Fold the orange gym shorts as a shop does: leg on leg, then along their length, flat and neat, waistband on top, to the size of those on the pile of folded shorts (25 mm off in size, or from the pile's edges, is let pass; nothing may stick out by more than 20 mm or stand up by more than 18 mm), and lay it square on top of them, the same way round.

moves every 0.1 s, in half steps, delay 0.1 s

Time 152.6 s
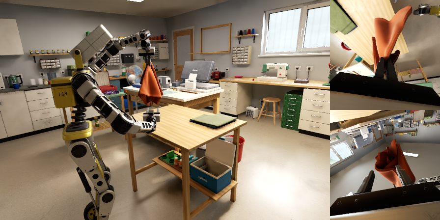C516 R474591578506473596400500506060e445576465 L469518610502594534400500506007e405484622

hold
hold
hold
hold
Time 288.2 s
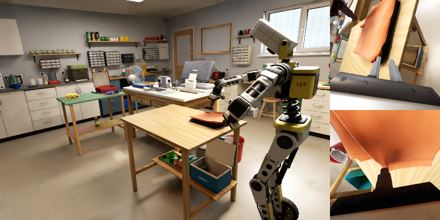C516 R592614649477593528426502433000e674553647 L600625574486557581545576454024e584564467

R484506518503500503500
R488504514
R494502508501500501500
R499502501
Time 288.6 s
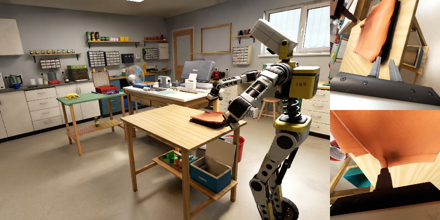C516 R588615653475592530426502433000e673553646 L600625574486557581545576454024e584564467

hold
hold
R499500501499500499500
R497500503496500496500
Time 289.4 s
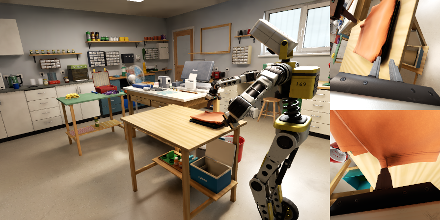C516 R587616654480595525426502433000e669553643 L600625574486557581545576454024e584564467

R494512508489500491500
R496516507490500493500
R497518506492502494500
R497518506493500496500
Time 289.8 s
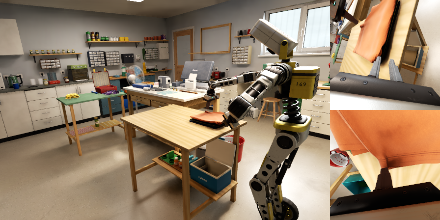C516 R586619656486598517426501433000e664554638 L600625574486557581545576454024e584564467

R497522506496500496500
R497524506497500497500
R496524504497500497500
R499522504
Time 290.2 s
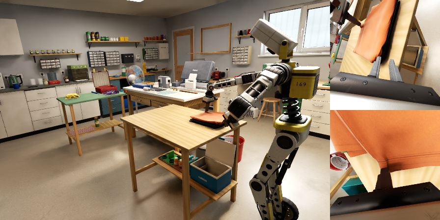C516 R586624657489599513426501433000e659555632 L600625574486557581545576454024e584564467

R500518500499500499500
R501514501
R500508500
hold
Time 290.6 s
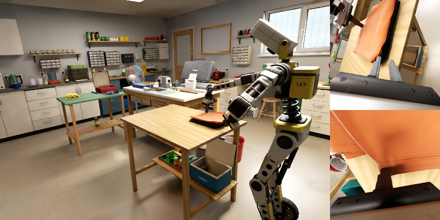C516 R586628658490599512426501433000e658556629 L600625574486557581545576454024e584564467

hold
hold
R499506501
R499512501
R500514500
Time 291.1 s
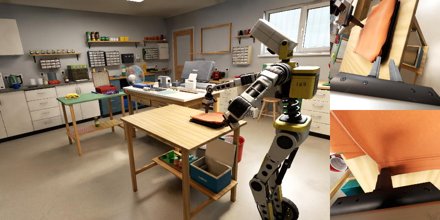C516 R586629658490599512426501433000e657557628 L600625574486557581545576454024e584564467

R500516500
hold
hold
hold
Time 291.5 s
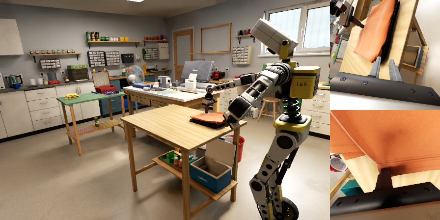C516 R586629658490599512426501433000e656557627 L600625573486557581545577454024e584564467

hold
R500514500
hold
hold
R500512500
hold
R500514500
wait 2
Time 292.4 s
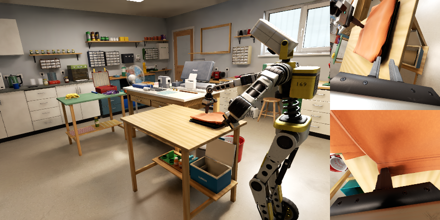C516 R586629658490599512426501433000e656557627 L600625573486557581545577454024e584564467

R500502500
hold
R500496500
R503486500
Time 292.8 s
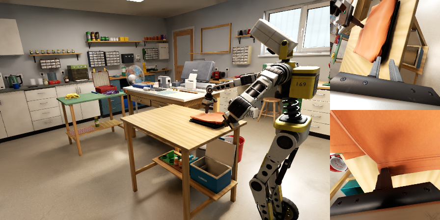C516 R586628658490599512426501433000e657556629 L600625574486557581545576454024e584564467

R503482500
R504480502
R506480500
R508480500
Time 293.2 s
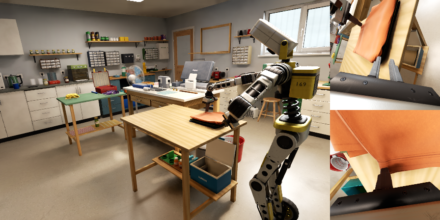C516 R587624658490599512426501433000e660555634 L600625574486557581545576454024e584564467

R510484502
R508490500
R504496499
hold
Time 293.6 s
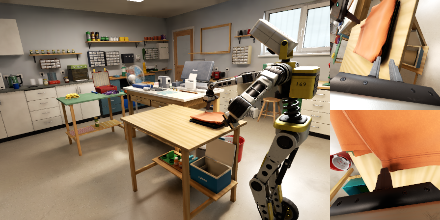C516 R588621658490599512426501433000e663554637 L600625574486557581545576454024e584564467

hold
R503498500499506501510
R504496499497514500500
R507494496497522500500
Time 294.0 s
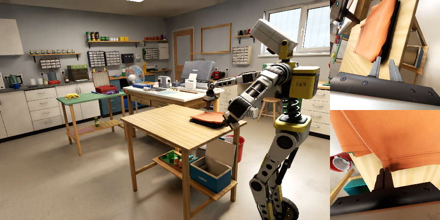C516 R589621658491599512422500437010e664554638 L600625574486557581545576454024e584564467

R507492493497528500504
R510492496496530499500
R510494496494532500505
R510496493494532500500
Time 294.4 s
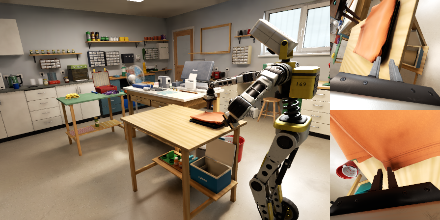C516 R591619657493599511410499456019e665553639 L600625574486557581545576454024e584564467

R511498495496530499504
R511498495497530500500
R510498493496530501503
R509500495494530500500
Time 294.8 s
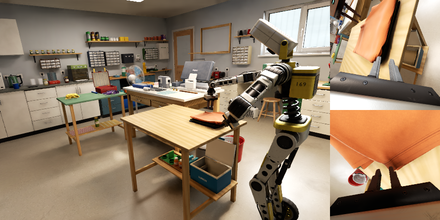C516 R593619655496600509402498479026e666553640 L600625574486557581545576454024e584564467

R509500495496530499500
R510500493496530499500
R511502495494530500505
R510504496494530500500
